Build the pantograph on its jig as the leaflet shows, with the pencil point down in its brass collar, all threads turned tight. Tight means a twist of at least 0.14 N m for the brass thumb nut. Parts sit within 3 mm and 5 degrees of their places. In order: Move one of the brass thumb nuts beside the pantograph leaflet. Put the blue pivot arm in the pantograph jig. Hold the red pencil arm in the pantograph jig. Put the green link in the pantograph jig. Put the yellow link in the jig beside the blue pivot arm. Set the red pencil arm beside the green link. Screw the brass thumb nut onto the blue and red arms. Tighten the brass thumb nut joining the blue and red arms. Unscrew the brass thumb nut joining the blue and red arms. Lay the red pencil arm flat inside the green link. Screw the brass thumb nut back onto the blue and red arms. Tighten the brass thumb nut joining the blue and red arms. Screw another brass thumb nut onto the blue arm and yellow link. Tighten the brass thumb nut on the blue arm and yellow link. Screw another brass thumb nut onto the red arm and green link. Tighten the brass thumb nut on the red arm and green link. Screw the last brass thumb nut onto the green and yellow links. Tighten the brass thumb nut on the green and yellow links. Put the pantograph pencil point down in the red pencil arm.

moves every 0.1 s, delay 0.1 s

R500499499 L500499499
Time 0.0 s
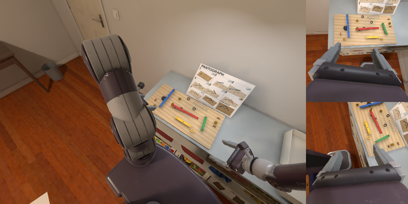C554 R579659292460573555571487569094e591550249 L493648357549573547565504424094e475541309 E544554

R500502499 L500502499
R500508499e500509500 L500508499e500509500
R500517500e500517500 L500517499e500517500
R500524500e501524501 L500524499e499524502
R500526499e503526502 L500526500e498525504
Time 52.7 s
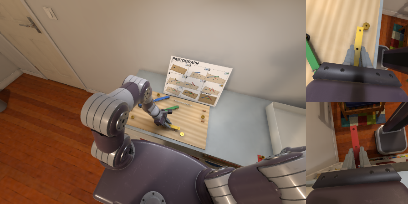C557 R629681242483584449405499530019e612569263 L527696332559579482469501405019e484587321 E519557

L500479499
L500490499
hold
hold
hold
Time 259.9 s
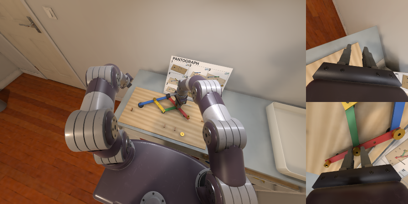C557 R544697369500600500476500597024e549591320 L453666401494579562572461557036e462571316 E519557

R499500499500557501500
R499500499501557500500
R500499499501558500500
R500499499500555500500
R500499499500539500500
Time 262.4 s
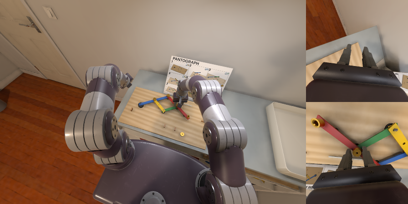C557 R544697369500600500400500494034e549591320 L453666401494579562572461557036e462571316 E519557

R500499499500442500500
R500499499500443500500
R501499499500443500500
R501499498500442500500
R501499499500442500500
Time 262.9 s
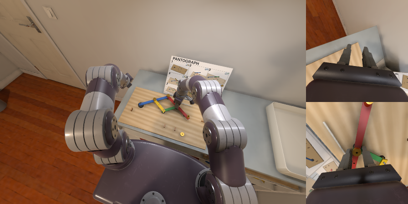C557 R544697369499600499455499411034e549591320 L453666401494579562572461557036e462571316 E519557

R500499499500442500500
R500499499501443500500
R500499499501443500500
R501499498500442500500
R501499498500442500500
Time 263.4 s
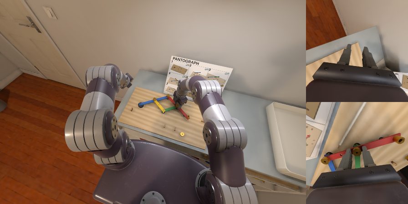C557 R544697369500600499554500416034e549591320 L453666401494579562572461557036e462571316 E519557

R501499499500446500500
R500499499501461500500
R500499499501479500467
R500499499500492500500
hold
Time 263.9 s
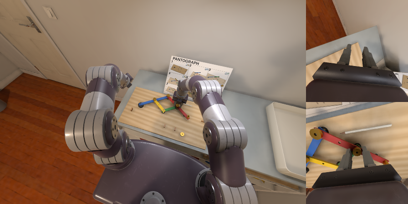C557 R544697369500600500596500470024e549591320 L453666401494579562572461557036e462571316 E519557

hold
hold
hold
R501500499500523500500
R501500499500547500500
R501500499501557500500
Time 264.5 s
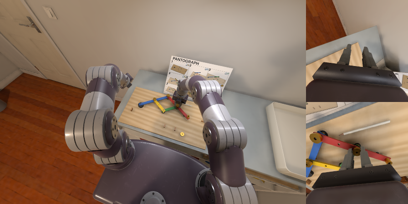C557 R544697369500600499587500451024e549591320 L453666401494578562572461557036e462571316 E519557

R501500499501557500500
R501500499500557500500
R501500499500558500500
R500500498500558500500
R500500498500558500500
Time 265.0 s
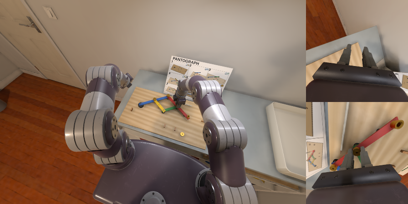C557 R544697370500600500502500400024e549591320 L453666401494579562572461557036e462571316 E519557

R500500498500558501500
R501500498500558501500
R501500498500557501500
R500500498500557500500
R500500498500558500500
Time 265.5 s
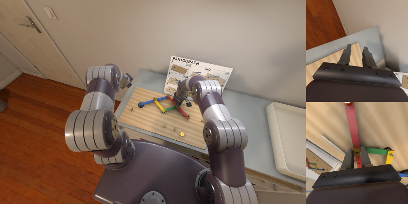C557 R544697369500600500415500448024e549591320 L453666401494579562572461557036e462571316 E519557

R500500499500558501500
R500500499500558501500
R500500499500558500500
R500500499500557500500
R499500499500557500500
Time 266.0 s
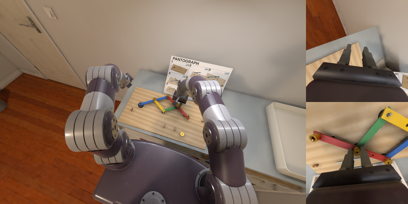C557 R544697369500600499412501548024e549591320 L453666401494578562572461557036e462571316 E519557

R499500499501558501500
R499500499501558500500
R499500499501557500500
R499500499500557500500
R499500499501558501500
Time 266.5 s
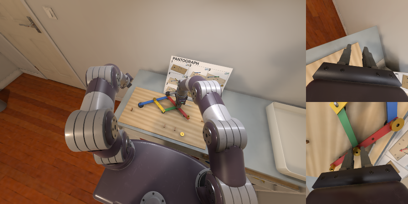C557 R544697369500600499497501600024e549592320 L453666401494578562572461557036e462571316 E519557

R499500499501558501500
R499500499501558500500
R499500500500555500500
R499500500500539500500
R500499500501521500510
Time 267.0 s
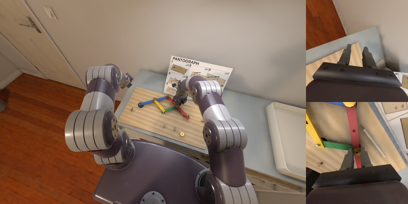C557 R544697369500600499582501557024e549592320 L453666401494578562572461557036e462571316 E519557

R500499500501508500500
R500499500
hold
R500499499501496500500
R500499499500477500500
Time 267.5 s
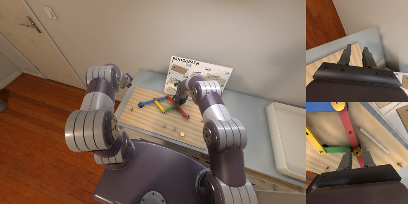C557 R544697369500600499588500547034e549592320 L453666401494579562572461557036e462571316 E519557

R500499499500456500500
R501499499500444500500
R501498499500442500500
R501498499500442500500
R500499499500443501500
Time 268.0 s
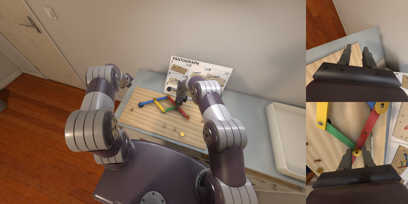C557 R544697369500600500524500597034e549591320 L453666401494579562572461557036e462571316 E519557

R501499498500442500500
R501499498500442500500
R500499499500443500500
R500499499500443500500
R501499499500442500500
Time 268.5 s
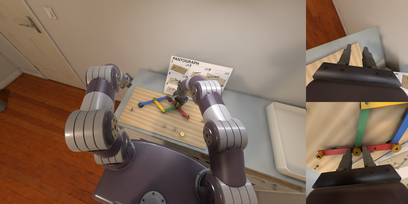C557 R544697369500600500429500570034e549591320 L453666401494579562572461557036e462571316 E519557

R501499499500442500500
R501499499500443500500
R500499499500443500500
R500499499500442499500
R500499499500442499500
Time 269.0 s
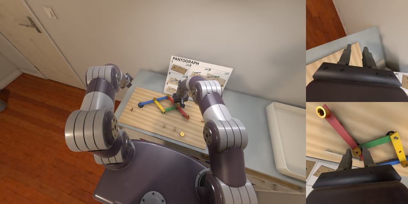C557 R544697369499600500404499474034e549591320 L453666401494579562572461557036e462571316 E519557

R501499499500442500500
R501499498500443500500
R501499498500443500500
R500499499500443500500
R500500499500442500500
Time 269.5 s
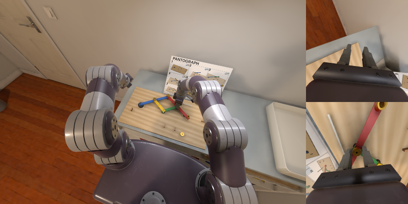C557 R544697369500600499474499403034e549591320 L453666401494579562572461557036e462571316 E519557

R500500499500442500500
R501499499500442500500
R501498499501443500500
R501499499501443500500
R500499499500446500500
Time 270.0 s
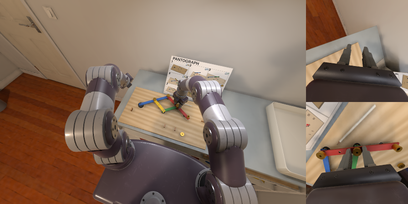C557 R544697369500600500571500429034e549591320 L453666401494579562572461557036e462571316 E519557

R500499499500461500500
R500499499500479500467
R501499499500492500500
hold
hold
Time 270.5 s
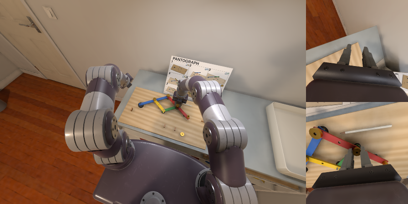C557 R544697369500600499596500471024e549592320 L453666401494579562572461557036e462571316 E519557

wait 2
R500499499500523500500
R500499499500546500500
R500499499501557500500
R501499499501558500500
R501499498500558501500
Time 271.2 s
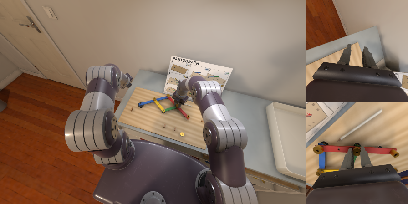C557 R544697369500600500568500427024e549591320 L453666401494579562572461557036e462571316 E519557

R501499498500557501500
R500499499500557500500
R500499499500558500500
R500499499500558500500
R500499499500558501500
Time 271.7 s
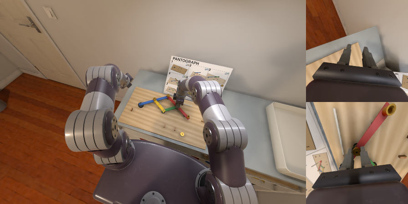C557 R544697369500600500471500404024e549591320 L453666401494579562572461557036e462571316 E519557

R500499499500558501500
R500499499500557500500
R500499498500557500500
R500499498500557501500
R500499498500558501500
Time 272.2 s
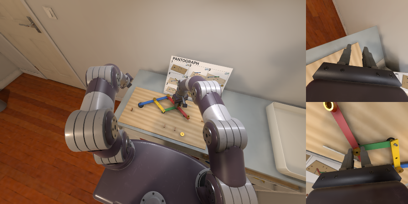C557 R544697369500600499403500477024e549592320 L453666401494579562572461557036e462571316 E519557

R500499498500558500500
R500499498500558500500
R500499499500558500500
R500499499500558500500
R500499499501558500500
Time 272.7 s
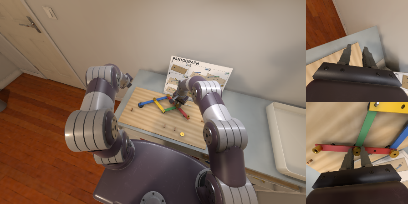C557 R544697369500600499431501572024e549592320 L453666401494579562572461557036e462571316 E519557

R500499498501557500500
R500499498501557500500
R499500499500558500500
R499500499500558500500
R500500499501558500500
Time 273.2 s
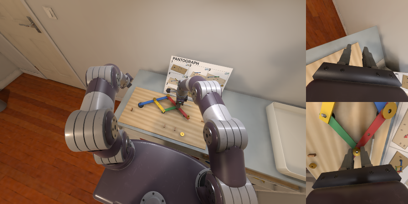C557 R544697369500600499528501596024e549592320 L453666401494578562572461557036e462571316 E519557

R500499499501554500500
R500499499500539500500
R500499499500521500510
R500499499501508500500
hold
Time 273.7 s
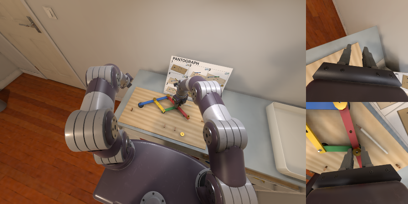C557 R544697369500600499587501548034e549592320 L453666401494579562572461557036e462571316 E519557

hold
R501499499500496500500
R501499499500479500500
R500499499500459500500
R500499498500449500500
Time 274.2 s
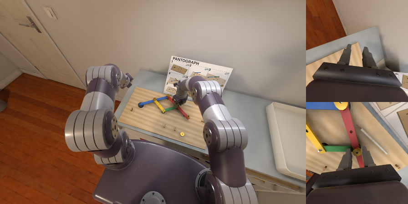C557 R544697369500600500582500557034e549592320 L453666401494579562572461557036e462571316 E519557

R500499499500447500500
R501499499500447500500
R501499499500447500500
R501499498500447500500
R500499499500446500500
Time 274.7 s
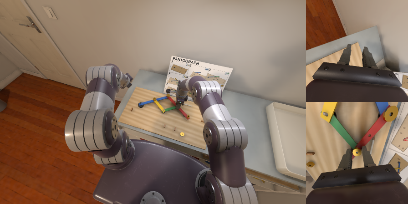C557 R544697369500600500503500600034e549591320 L453666401494579562572461557036e462571316 E519557

R500499499500447500500
R500499499499447500500
R501499498499447500500
R501499499500447500500
R501499499500447500500
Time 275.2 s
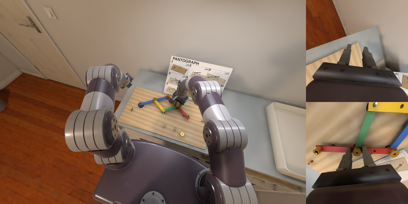C557 R544697369500600499419500559034e549592320 L453666401494579562572461557036e462571316 E519557

R500499499500447500500
R500499499500447500500
R501499499500447500500
R501499499500447500500
R501499499500447500500
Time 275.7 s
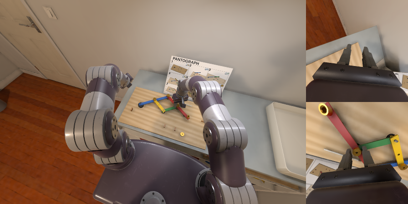C557 R544697369500600499405500467034e549592320 L453666401494579562572461557036e462571316 E519557

R500499499500447500500
R500499498500449500500
R500499498500463500500
R501499499500480500467
hold
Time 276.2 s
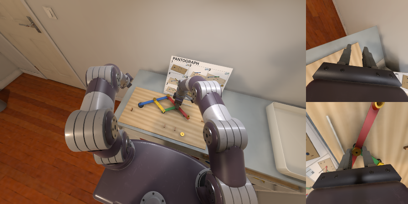C557 R544697369500600499464499407034e549592320 L453666401494579562572461557036e462571316 E519557

R500499499501498500500
R500499499501500500500
hold
hold
R501499499500522500500
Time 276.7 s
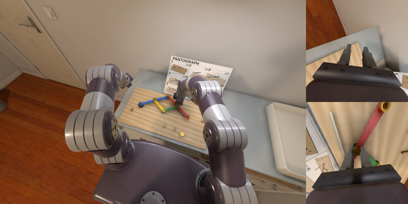C557 R544697369500600500471500404023e549592320 L453666401494579562572461557036e462571316 E519557

R501499499500544500500
R501499499500554500500
R500499499500554500500
R500499499500555500500
R500499499501555500500
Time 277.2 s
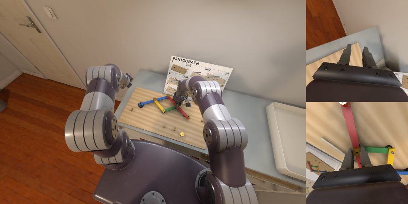C557 R544697369500600499411499454023e549592320 L453666401494579562572461557036e462571316 E519557

R500499498501554500500
R500499498500554500500
R500500498500555500500
R500500498500555500500
R500499498500554500500
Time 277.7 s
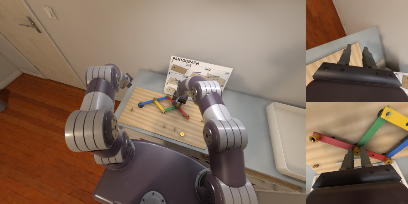C557 R544697369500600500413500549023e549592320 L453666401494579562572461557036e462571316 E519557

R500499498500554501500
R500499498500555501500
R500499499500555500500
R500499499500554500500
R500499499501554500500
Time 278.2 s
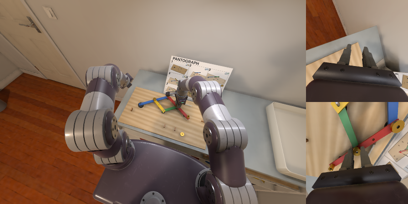C557 R544697369500600499493501600023e549592320 L453666401494578562572461557036e462571316 E519557

R500499499501555500500
R500499499500553500500
R500499499500538500500
R500499499501521500500
R500499499501508500500
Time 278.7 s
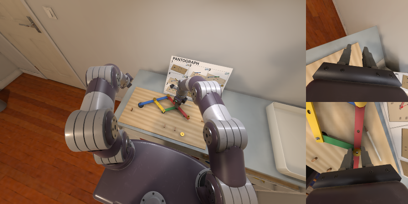C557 R544697369500600499568501574026e549592320 L453666401494579562572461557036e462571316 E519557

hold
hold
R501499498500500500511
hold
hold
R500499499
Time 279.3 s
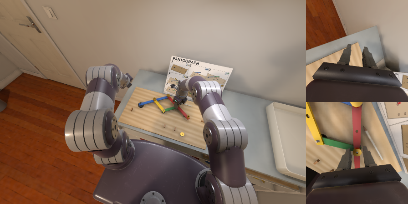C557 R544697369500600500571500571036e549592320 L453666401494579562572461557036e462571316 E519557

R500493499
R500482498
R501478492500492500503
R502485481500479500500
R503494470500468501503
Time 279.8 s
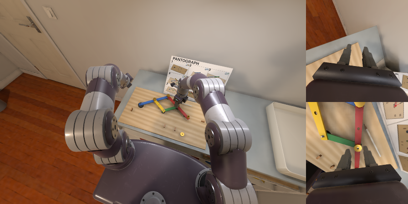C557 R544691367500600500565500576039e549586318 L453666401494579562572461557036e462571316 E519557

R503499463499460501500
R503500459499456500504
R503501459499455500500
R503501458500455500504
R503502458500455500500
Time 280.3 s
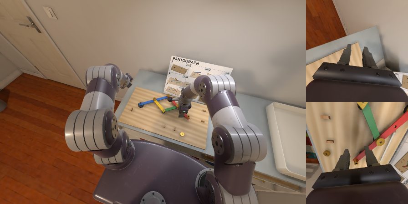C557 R546691348500600500496500600050e550576312 L453666401494579562572461557036e462571316 E519557

R503501458499455500500
R503501458499455500500
R503501460499456500500e500491492
R503502462499458500500e500493493
R502501466499463500503
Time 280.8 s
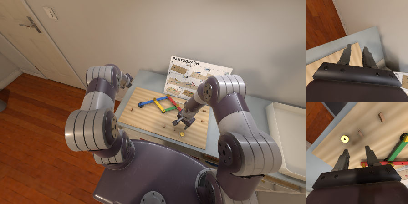C557 R547693328500600500425500566050e550570305 L453666401494578562572461557036e462572316 E519557

R502501472500470500500
R501500481500479500500
R501500489500489500500
R501500496500496500500
R501500498
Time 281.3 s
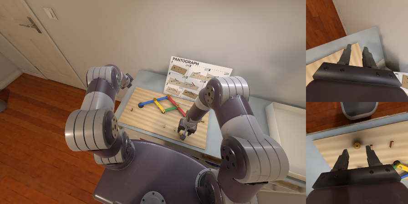C557 R548693317500600500405500531053e550568302 L453667401494578562572461557036e462572316 E519557

R500499498499500500500
hold
hold
hold
R500508500501500500487
R500516500501499500500
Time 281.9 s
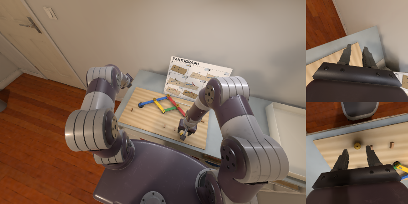C557 R548694317500600499405500531053e550568302 L453667401494578562572461557036e462572316 E519557

R500519500
R500518499
R500517499
R501515499e500516501
R501510499
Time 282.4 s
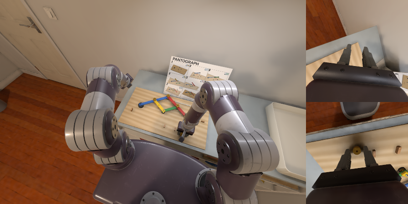C557 R548703317500600499405500530040e550576306 L453667401494579562572461557036e462572316 E519557

R500504499
R500501499
hold
hold
R500499499500500500460
